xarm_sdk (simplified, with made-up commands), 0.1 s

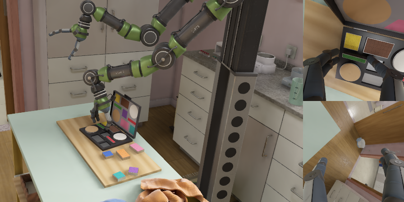R 756 -208 341, 77 -1 -64, 62 -23 75, 126, tips 0 -75 146, 12 74 147, -12 74 147. L 562 81 46, -2 -16 -99, -58 80 -12, 66, tips 0 42 145, 12 -41 147, -12 -41 147. Camera 681 1605 871, -21 -89 -41, -98 19 9
right.set_servo_cartesian([756.1, -208.0, 340.9, 130.2, -10.0, 81.1])
right.set_gripper_position(850)
right.move_thumb(0.0, -74.9, 145.6)
right.move_index(11.5, 73.7, 146.7)
right.move_middle(-11.5, 73.7, 146.7)
left.set_servo_cartesian([562.3, 81.5, 46.2, -173.0, -6.3, -145.0])
left.set_gripper_position(445)
left.move_thumb(0.0, 41.9, 145.5)
left.move_index(11.5, -41.4, 146.9)
left.move_middle(-11.5, -40.8, 146.8)

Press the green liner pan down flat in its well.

right.set_servo_cartesian([756.2, -208.1, 340.7, 130.2, -10.0, 81.1])
right.move_index(11.5, 73.6, 146.7)
right.move_middle(-11.5, 73.6, 146.7)
left.set_servo_cartesian([564.9, 81.8, 45.9, -173.0, -6.3, -145.0])
left.set_gripper_position(444)
left.move_thumb(0.0, 41.6, 145.5)
left.move_index(11.5, -42.0, 147.0)
left.move_middle(-11.5, -41.3, 146.9)
